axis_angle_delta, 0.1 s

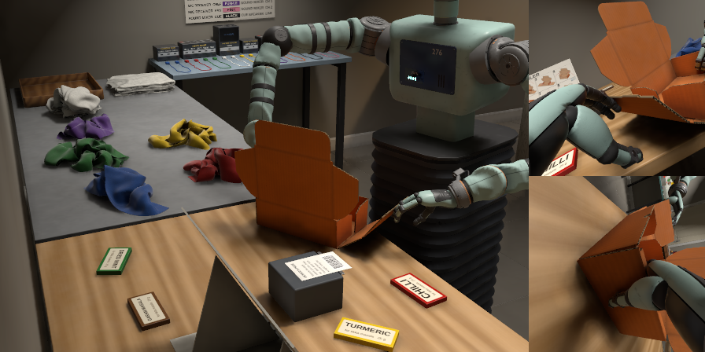R 525 -139 28, 41 11 -91, -22 97 2, 5, tips 11 45 103, 17 62 105, 4 63 105. L 416 224 78, 27 -53 -81, -89 20 -42, 55, tips 12 -6 104, 18 -73 105, 3 -73 106. Base. Camera 1447 1009 686, -57 -74 -37, -79 62 -2

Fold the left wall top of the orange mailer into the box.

right position: 0.1 -0.1 -0.6; rotation: -0.42 -0.90 0.11 0.6; gripper: 0.0; thumb: 0.4 1.6 -0.7; index: 0.0 -0.4 -0.1; middle: 0.0 -0.7 -0.2
left position: 1.0 -1.4 0.7; rotation: 0.02 -0.72 -0.70 13.6; gripper: 5.5; thumb: 0.0 0.0 0.0; index: 0.0 0.0 0.0; middle: 0.0 0.0 0.0
base: 0.0 0.0 0.0
